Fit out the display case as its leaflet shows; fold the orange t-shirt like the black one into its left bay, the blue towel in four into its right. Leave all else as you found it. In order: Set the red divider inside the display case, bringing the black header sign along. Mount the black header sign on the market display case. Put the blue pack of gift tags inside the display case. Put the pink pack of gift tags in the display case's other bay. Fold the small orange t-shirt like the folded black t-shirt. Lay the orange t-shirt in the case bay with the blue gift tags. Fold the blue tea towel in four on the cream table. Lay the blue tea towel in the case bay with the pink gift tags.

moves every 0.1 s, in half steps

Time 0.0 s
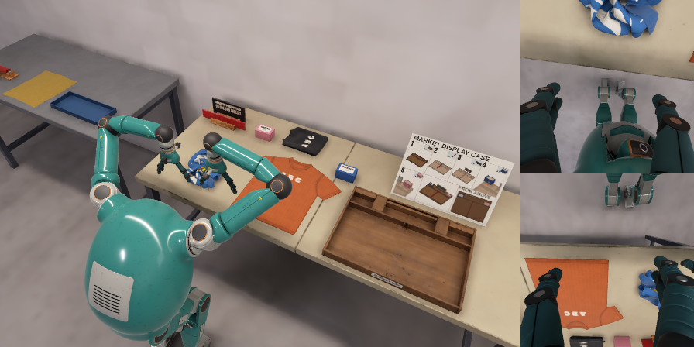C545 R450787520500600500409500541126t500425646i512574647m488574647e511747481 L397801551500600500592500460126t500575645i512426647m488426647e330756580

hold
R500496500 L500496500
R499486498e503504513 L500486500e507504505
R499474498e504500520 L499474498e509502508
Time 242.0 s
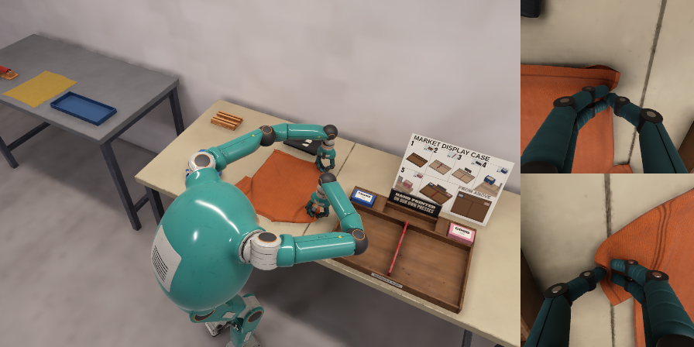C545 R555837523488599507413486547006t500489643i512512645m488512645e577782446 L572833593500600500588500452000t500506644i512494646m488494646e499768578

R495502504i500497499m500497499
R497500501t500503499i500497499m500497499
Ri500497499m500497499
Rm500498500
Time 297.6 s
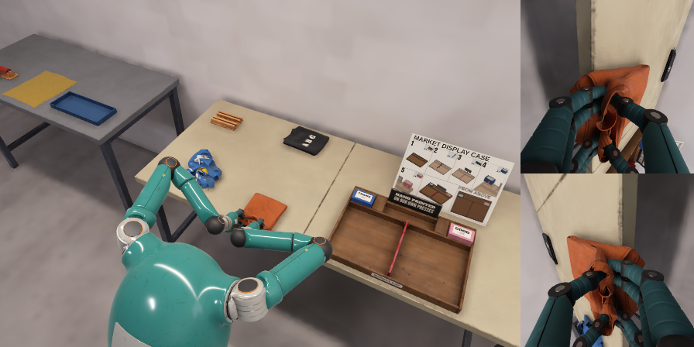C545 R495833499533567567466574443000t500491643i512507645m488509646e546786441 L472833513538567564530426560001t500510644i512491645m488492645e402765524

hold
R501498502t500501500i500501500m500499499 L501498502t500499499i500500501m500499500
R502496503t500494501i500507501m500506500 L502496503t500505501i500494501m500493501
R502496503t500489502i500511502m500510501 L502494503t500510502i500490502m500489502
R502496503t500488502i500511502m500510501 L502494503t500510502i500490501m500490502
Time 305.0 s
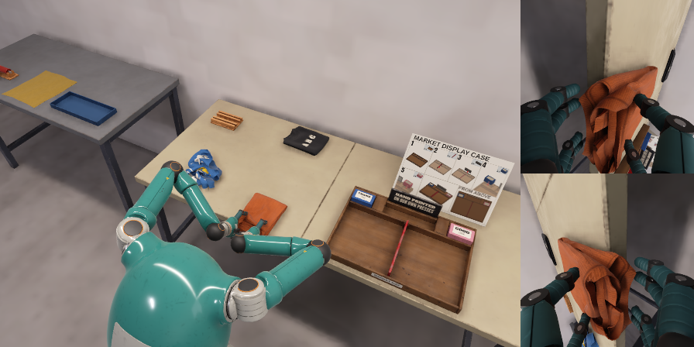C545 R495840500535564568466576445076t500453646i512546647m488546647e545790440 L472840514539564567529423557076t500547646i512454647m488454646e405770524

R501504502497500502500t500502500i500495500m500495500 L501506502497500502500i500505500m500505500
R500504500t500502500 L501506502t500498500
R501504502498500501500t500503500i500495500m500495500 L501504502498500501500t500497500i500504500m500504500
R501508502t500504500 L500506500498500501500t500497500i500503500
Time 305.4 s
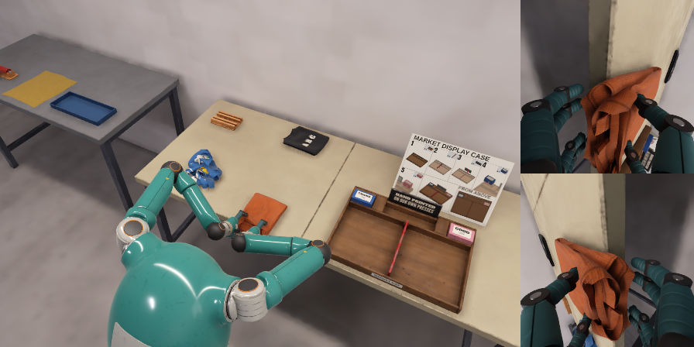C545 R495841500534566567466575444069t500455646i512541647m488541647e545790440 L473841514538565565529424559069t500545646i512459647m488459646e404771524

R501506502498500501500t500504500i500496500m500496500 L501506502498500501500t500496500i500504500m500504500
R500506500t500505500 L501506502498500501500t500495500
R500504500498500501500t500505500i500496500m500496500 Lt500495500i500504500m500504500
R499502498t500501500i500499500m500499500 L498500497t500495500
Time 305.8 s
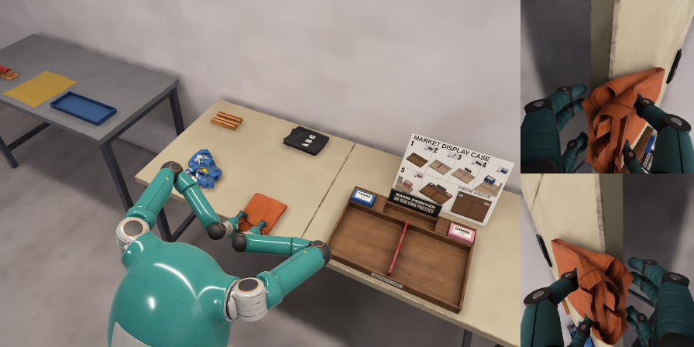C545 R495843500533567566465574443060t500460646i512537647m488537647e545790440 L473843514538566565530425559061t500540646i512463647m488463646e404771524

R497498495t500503499i500496499m500497499 L497498495t500495500i500503500m500503500
R496496493502500499500t500503500i500497500m500497500 L496498493t500498500i500501500m500501500
R497498495t500505500i500496500m500496500 L497498495502500499500t500495499i500504499m500504499
R497498495t500501500i500499500m500499500 L497498495t500499500i500501500m500501500
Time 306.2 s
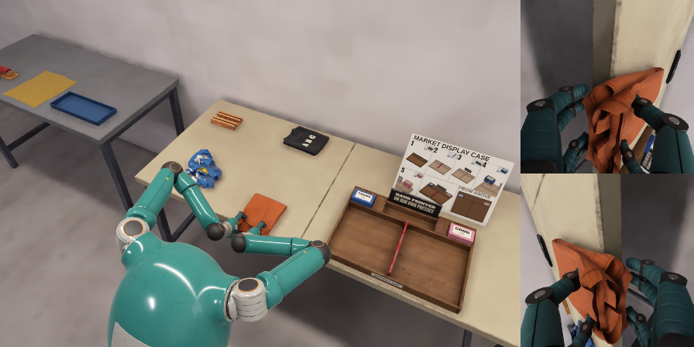C545 R495842499534566567465575443053t500463645i512534647m488534647e545790440 L472842513538566565529425559055t500537646i512465646m488465646e404772524

R497498495502500499500t500505499i500496499m500496499 L497498495t500496499i500503500m500503500
R497498495t500501500i500499500m500499500 L497498495t500498500
R497498495t500504500i500497500m500497500 L498498492502500499500t500495500i500504500m500504500
R497498495t500502500 L498498492t500499500i500500501m500500501
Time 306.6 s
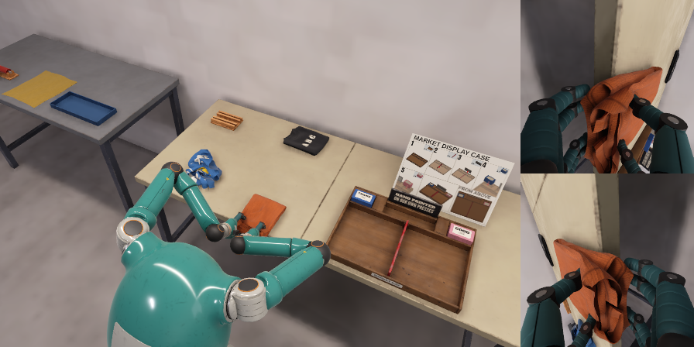C545 R494842498534566567466575444049t500465645i512532646m488532646e545791440 L471842512538565565529424559050t500535645i512468646m488468646e405772524

R497498495502500499500i500499500m500499500 Lt500496500i500503500m500503500e506494499
Rt500505499i500496499m500496499 Lt500493499i500506499m500506499
Rt500509499i500494499m500494499 Lt500490498i500508498m500508498
Ri500493499m500493499 Lt500491498i500507499m500507499
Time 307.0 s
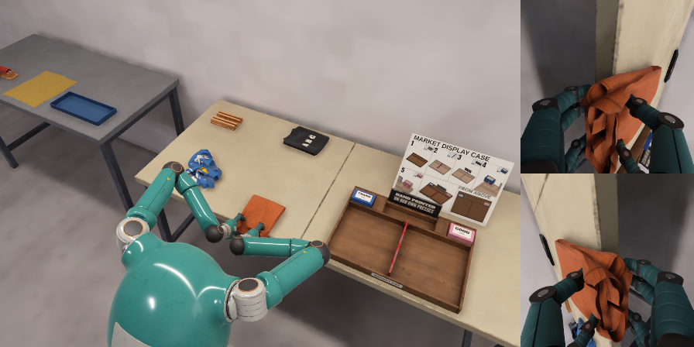C545 R494841497534565568466576444043t500469645i512529646m488529646e544791440 L471841511538565566529424558041t500530645i512472646m488472646e406771524

Rt500507499i500494500m500494500
Lt500498500
Rt500503500 Li500500501m500500501
Rt500501500 Lt500500501
hold
R500500500t500501500i500501500m500501500 L498500501i500499500m500499500
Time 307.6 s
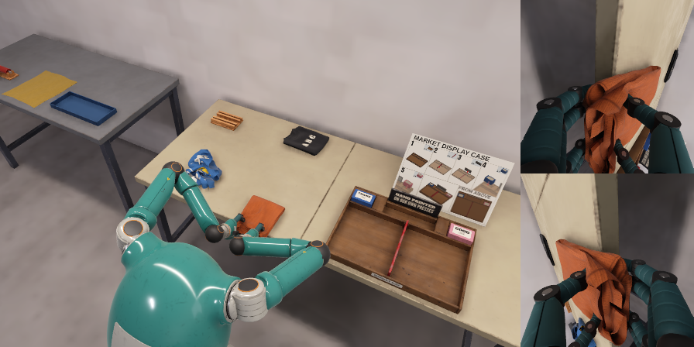C545 R494841497534565568466576444030t500474645i512522646m488522646e544791440 L471841511538565566529424558033t500526645i512477646m488477646e406771524

R500498500t500500501i500502501m500502501 L500498500i500499500m500499500
R501494502i500503501m500503501 L500496500t500500501i500498500m500498500
R501494502i500501501m500500501 L500494500t500499500i500501500m500501500
R501494502t500502500i500498500m500498500 L501494502t500498500
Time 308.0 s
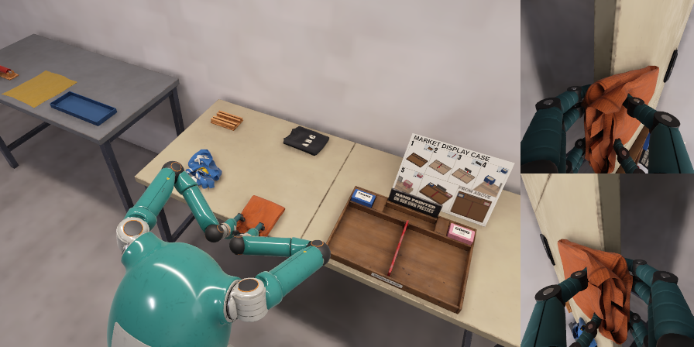C545 R494840497534565568466576444032t500474646i512524647m488524647e544790440 L471840511538565566529424558033t500526645i512476646m488476646e405771524

R500496500t500507498i500494499m500494499 L501494502t500493498i500505499m500505499
R500496500t500511497i500491498m500491498 Lt500489497i500508498m500508498
R500494500t500511497i500491498m500492498 L500496500t500490497i500508498m500508498
R500494500i500493498m500493498 L500494500t500492498i500507499m500507499
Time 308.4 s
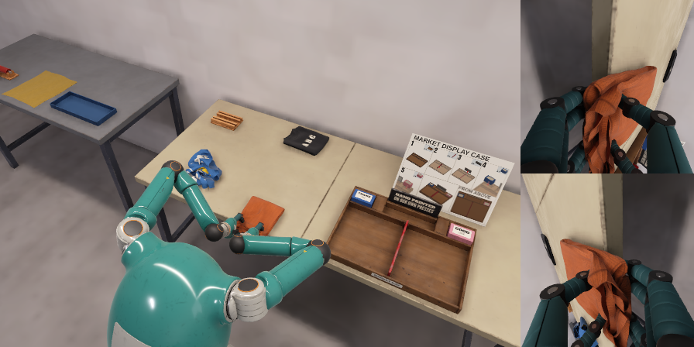C545 R494839498534565568466576444014t500484643i512515645m488515645e545790441 L471839511538565566529424558016t500517643i512483645m488483645e405770524

R500496500t500506499i500494499m500495499 L500494500
R501496502t500505499m500496499 L500494500t500495499i500504499m500504499
R501494502t500505499i500496500m500496500 L500494500i500504499m500504499
R500494500t500505499i500496500 L501494502t500496499
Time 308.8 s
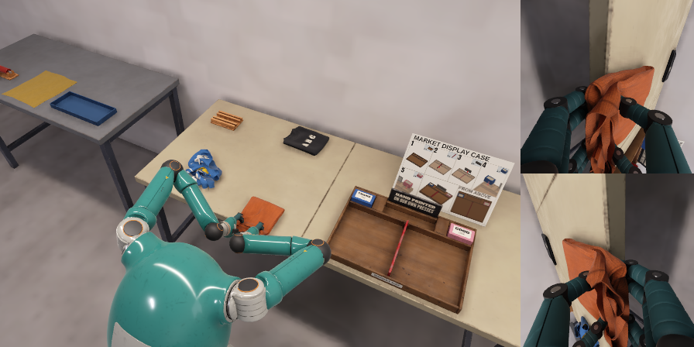C545 R494838498534565568466576444007t500487643i512512645m488512644e545789441 L471838511538565566529424558009t500513642i512487644m488487644e405769524

R500494500i500496499m500496499 L501496502t500496499i500504500m500504500
Rt500506498i500495499m500496499 L500496500
R500496500m500496499 L500494500t500496499
R500496500 Lt500495499i500504499m500504499
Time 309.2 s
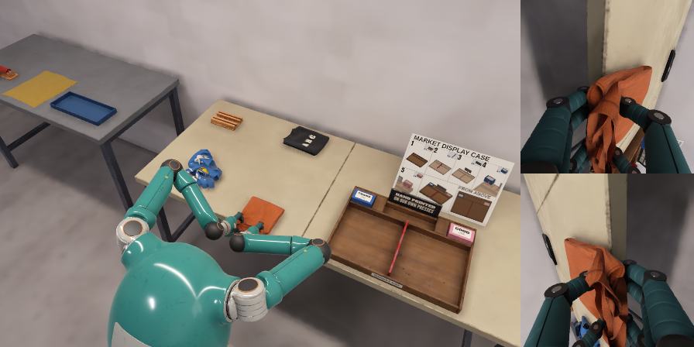C545 R494837498534565568466576444006t500488643i512510645m488510644e545789441 L471837511538565566529424558007t500513643i512489645m488488645e404768524

Rt500506498m500496499
Ri500496499 Lt500494498i500504499m500504499
Rt500507498m500496499 Li500504499m500505499
hold
Ri500495498m500495499 Li500505499
Rt500508497 Lt500494498
hold
Lt500493498
Ri500494498 Lm500505498
R500488504498500501500 L501488502i500505498
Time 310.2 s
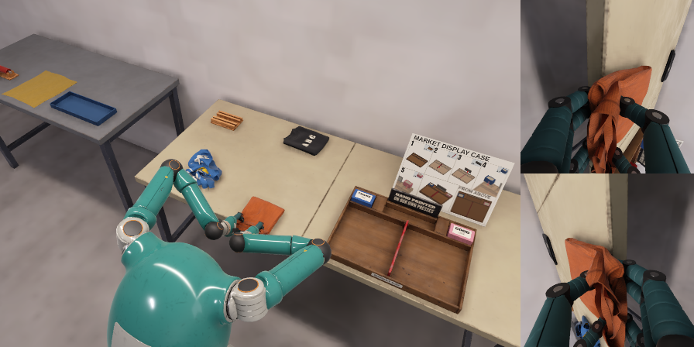C545 R494837498534565568466576444005t500488644i512510645m488510645e545788441 L471837511538565566529424558006t500512644i512490645m488489645e404768524

R502468508495500503500 L503468505497500502500t500493497m500506498
R505456509493500504500m500494498 L505454509493500504500i500506498e484458500
R506454510493500504500 L505454509491502505500e479452500
R505454513491500505500 L506454510491502505500e480456498
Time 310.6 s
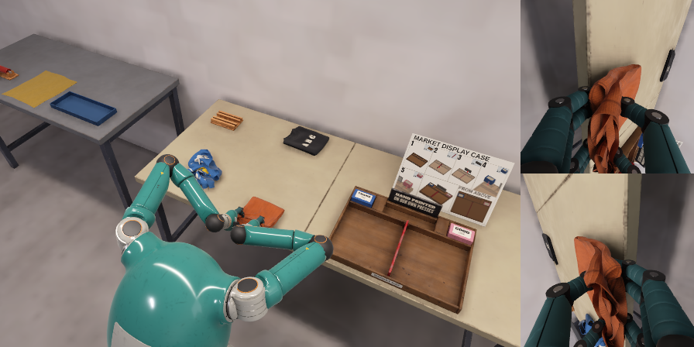C545 R495829500533569565464573441004t500488644i512509645m488510645e546782441 L472829513537568563531427561005t500512644i512490645m488489645e401760524

R507454512489500504500 L507456512491500505500e478460501
R509452516488500507500e506460499 L508454514489500504500t500492497e476460495
R509456516486500508500e505458497 L508454514486500508500
R510450517486500508500 L510450517486500508500
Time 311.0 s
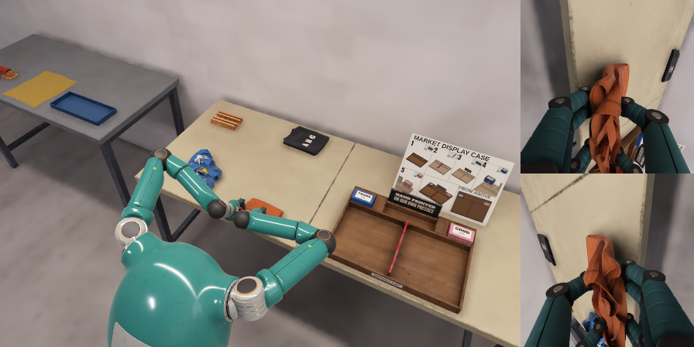C545 R496818503529576559461565435004t500488644i512509645m488510645e548773440 L474818516534575557534434567005t500512644i512490646m488489645e396751524

R509458516484500509500 L510458517484500509500
R510454517486498508500 L510454517486500508500
R509454516486498508500 L509454516486502508500
R507454512486500508500 L508454514486502508500
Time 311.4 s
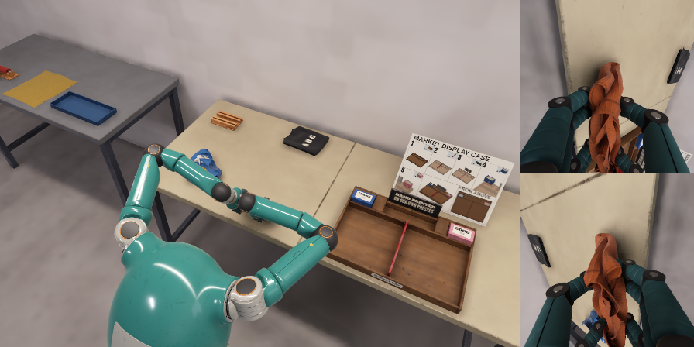C545 R498809506524583550458555428004t500488644i512509645m488510645e548766440 L475809519529583548538444574005t500512644i512489646m488489645e393746522

R505454509486500508500 L506454510486500508500
R504454507486500508500 L504454507486500508500
R504452507485500506500 L504452507486500508500
R503452505485500506500 L502452508486500508500e499476491
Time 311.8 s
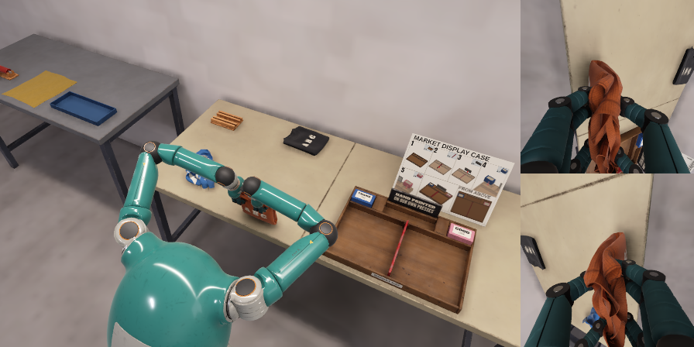C545 R499800507519589542456546423004t500488644i512509645m488510645e546760441 L476800520525588539541454578005t500512644i512489646m488489645e392741521

R503452505486500508500 L501452506486500508500e501474490
R502452503488500507500 L502452503488500507500
R501452502490500506500 L503452501488500507500
R499454498490500506500 L499454498490500506500
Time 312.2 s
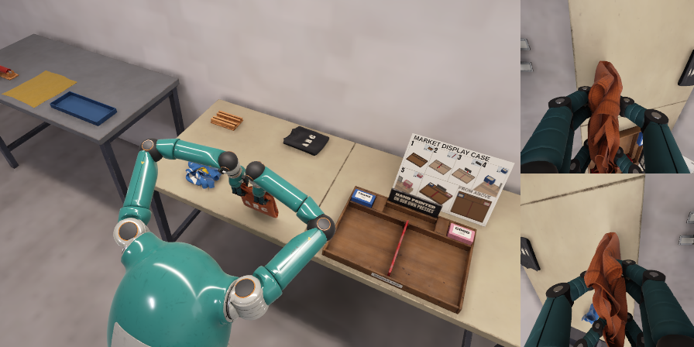C545 R499790508514593533454535419004t500488644i512509645m488510645e544755442 L476790521520593530544464583005t500511644i512489646m488489645e392737519

R498454497491498505500e491468501 L498454497491500505500
R496454493491498505500e491454496 L496454493491500505500
R495454491491500505500e488456495 L495454491493500504500e503488494
R496464493 L495466491495502503500e502484492
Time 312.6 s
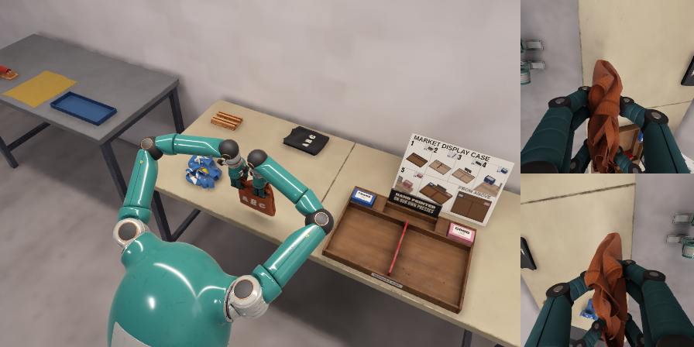C545 R498778506510596525453527416004t500488644i512509645m488510645e542747442 L476778519517596523545472585005t500511644i512489646m488489645e393733518

R498486497 L498488497e501490495
Le501494497
hold
hold
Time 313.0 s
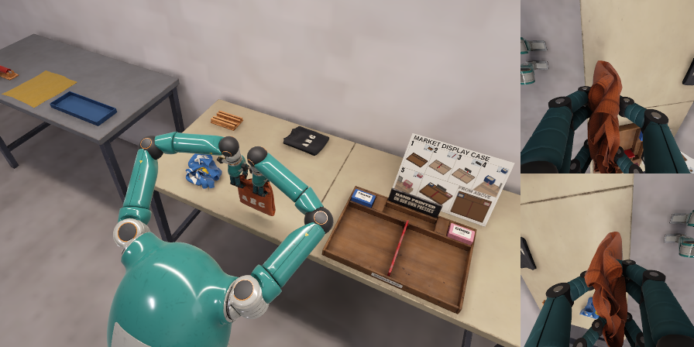C545 R498777506509596525453526416004t500488644i512509645m488510645e541745442 L475777519516596521546474585005t500511644i512489646m488489646e393732517

hold
hold
hold
hold
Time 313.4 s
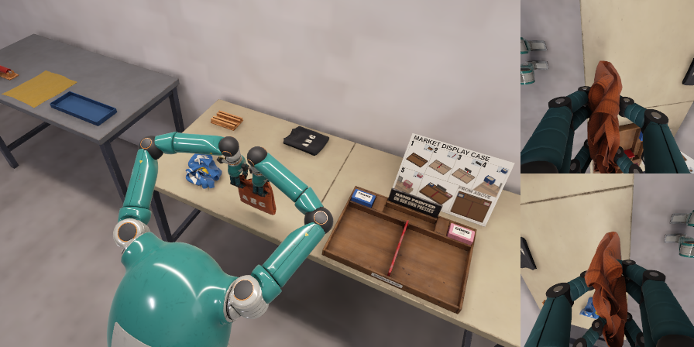C545 R498777506509596525453526416004t500488644i512509645m488510645e541745442 L475777519516596521546474585005t500511644i512489646m488489646e393732517

hold
hold
hold
hold
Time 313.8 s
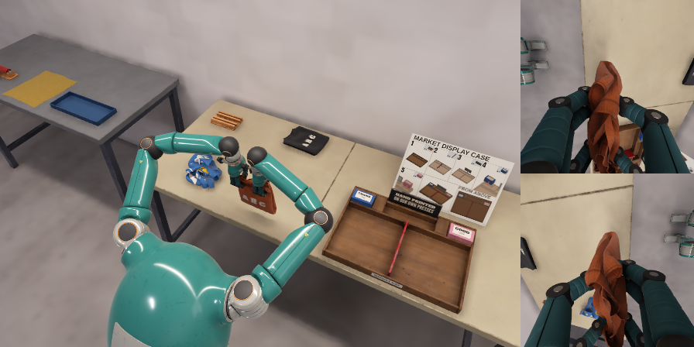C545 R498777506509596525453526416004t500488644i512509645m488510645e541745442 L475777519516596521546474585005t500511644i512489646m488489646e393732517

hold
B501499500
B502497500
B503494500
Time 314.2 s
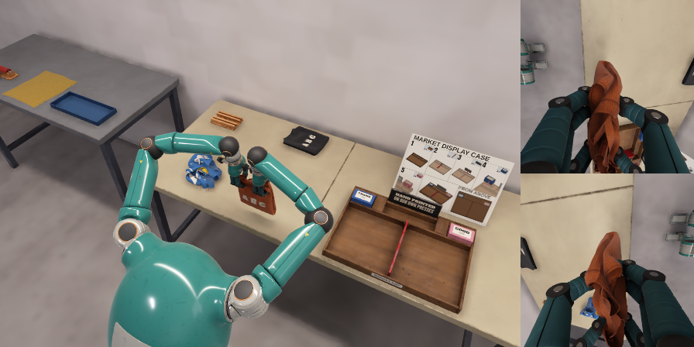C545 R498777506510596525453526416004t500488644i512509645m488510645e542745442 L476777519516596521546474585005t500511644i512489646m488489646e394732517

R502500499498500501500 B504491500
B505488500
B506485500
B507482500
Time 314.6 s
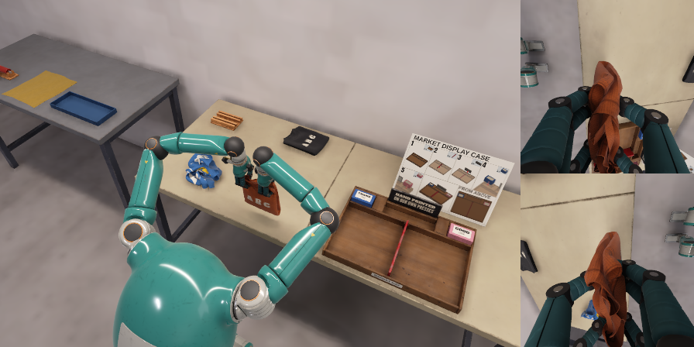C545 R504777505509597524453526416004t500488644i512509645m488510645e547745442 L481777518516596521546474585005t500511644i512489646m488489646e399732516

B508480501
B509477501
B511475500
B512473500
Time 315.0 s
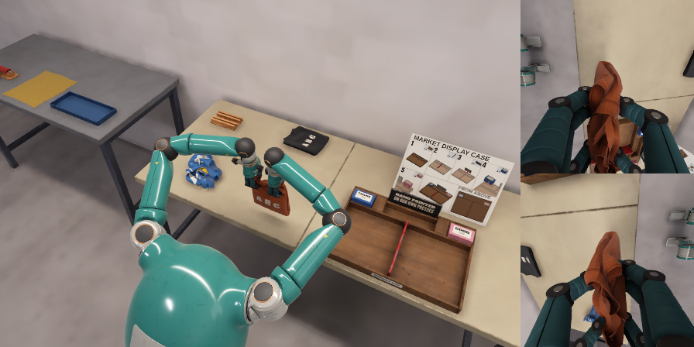C545 R514777504509597524453526416004t500488644i512509645m488510645e558745440 L491777517516596521546474585005t500511644i512489646m488489646e410732515

B512471500
B513469501
B514467501
B515465500
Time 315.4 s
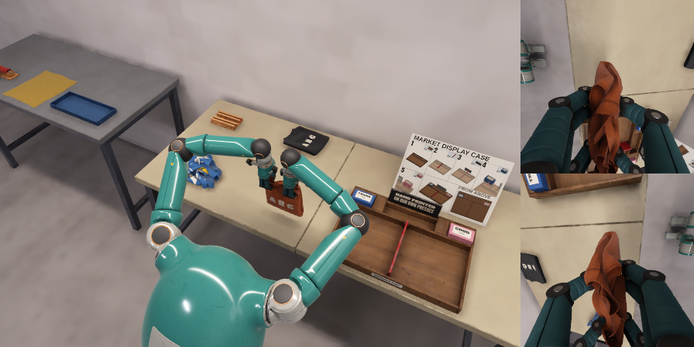C545 R528777502509597524453526415004t500488644i512509645m488510645e572745439 L506777515516596521546474585005t500511644i512489646m488489646e424732513

B515464500
B515463500
B516462501
B516461501
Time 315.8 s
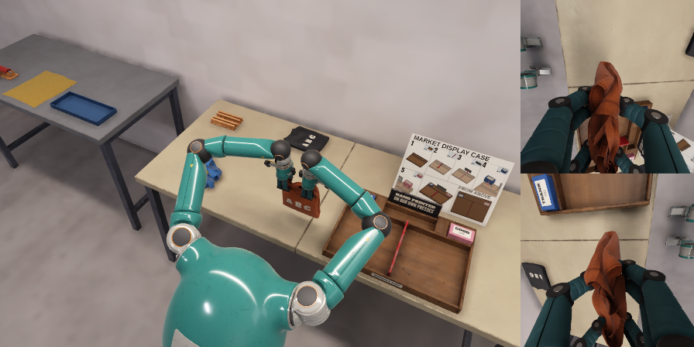C545 R546777500509597524453526415004t500488644i512509645m488510645e589745437 L523777513516596521546474585005t500511644i512489646m488489646e441732511

B516461501
B517460500
B517460500
L500500500 B517460500
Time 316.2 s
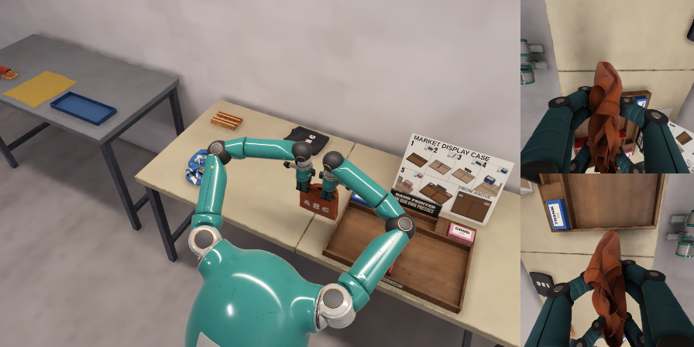C545 R564777498509597524453526415004t500488644i512509645m488510645e608745435 L542777511516596521545474585005t500511644i512489646m488489646e460732509

B516461501
B516462501
B516462500
B515463500
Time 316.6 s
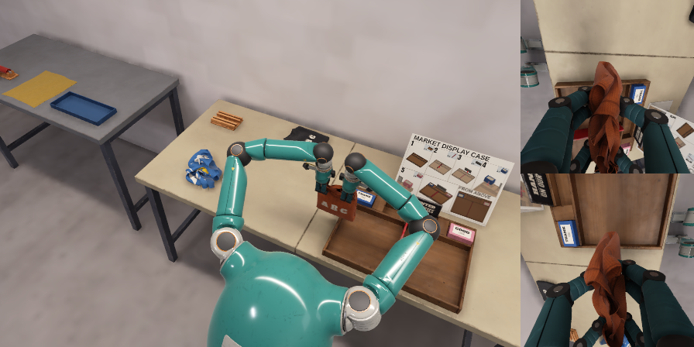C545 R582777497509597524453526415004t500488644i512509645m488510645e626745433 L559777509516596521545474585005t500511644i512489646m488489646e478732507

B515464501
B514466501
B514468500
B513469500
